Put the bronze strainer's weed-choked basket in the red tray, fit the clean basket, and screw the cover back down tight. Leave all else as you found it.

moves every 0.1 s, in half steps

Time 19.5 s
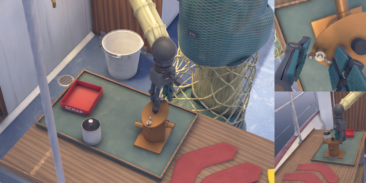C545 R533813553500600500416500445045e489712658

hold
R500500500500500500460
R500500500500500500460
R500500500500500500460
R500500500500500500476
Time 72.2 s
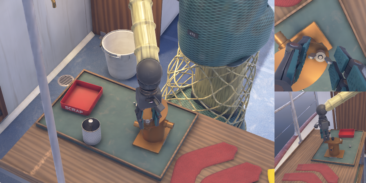C545 R519812524500600500403500475045e509718639

hold
R500500500500500500460
R500500500500500500460
R500500500500500500461
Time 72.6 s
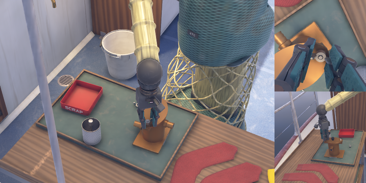C545 R519813524500600500403500475016e509718639

hold
R502500500500494500500
R502500502500458500500
R502500502500414500500
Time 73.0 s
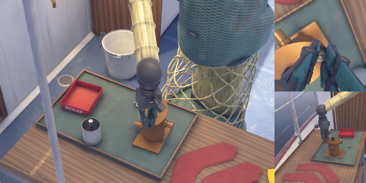C545 R519813524500600500407500463013e507719639

R500500502500394500500
R500500502500388500500
R500500502500386500500
R500500502498388500500
